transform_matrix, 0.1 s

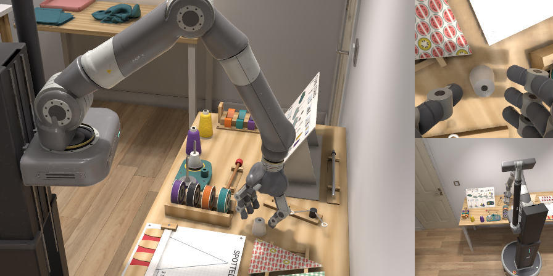R 569 34 67, -8 7 -99, -78 62 11, 53, tips 0 -39 176, 30 37 178, 0 37 178, -30 38 178. Base. Camera 416 -1146 1010, 0 86 -51, 100 1 1
matrix: -0.626 -0.775 -0.085 0.569 -0.780 0.623 0.065 0.034 0.002 0.107 -0.994 0.067; gripper: 0.053; thumb: 0.000 -0.039 0.176; index: 0.030 0.037 0.178; middle: 0.000 0.037 0.178; ring: -0.030 0.038 0.178
base: 0.000 0.000 0.000

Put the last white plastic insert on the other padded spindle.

matrix: -0.626 -0.776 -0.081 0.568 -0.780 0.622 0.066 0.034 -0.001 0.104 -0.995 0.043; gripper: 0.054; thumb: 0.000 -0.040 0.176
